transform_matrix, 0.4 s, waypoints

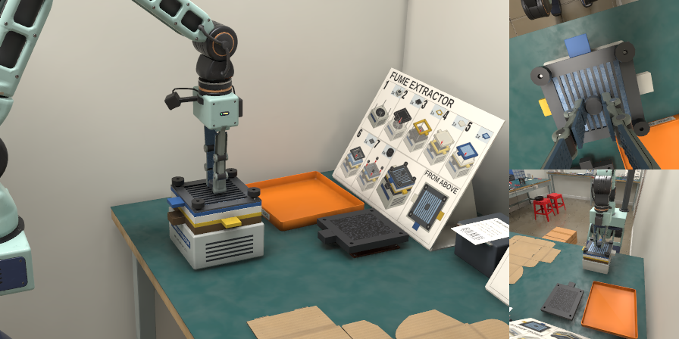R 485 55 156, 0 1 -100, -1 100 1, 24. Base. Camera -48 -1367 806, 37 85 -38, 92 -39 1
matrix: -1.000 -0.005 0.003 0.485 -0.005 1.000 0.007 0.055 -0.003 0.007 -1.000 0.156; gripper: 0.024
base: 0.000 0.000 0.000

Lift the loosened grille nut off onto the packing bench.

matrix: -1.000 -0.008 0.007 0.485 -0.008 1.000 0.006 0.055 -0.007 0.006 -1.000 0.156; gripper: 0.044
base: -0.001 -0.001 0.000
